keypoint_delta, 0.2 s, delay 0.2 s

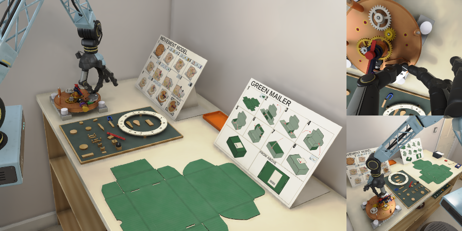R -336 719 1567, 0 100 0, 66 0 75, 12, tips 0 -17 175, 30 108 169, 0 18 177, -30 108 169. Base. Camera 804, 2 47 88, 100 -5 0

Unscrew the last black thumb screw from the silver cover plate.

R500501501519501503478501496t500502499i500497502m500494498r500497502 B500500500
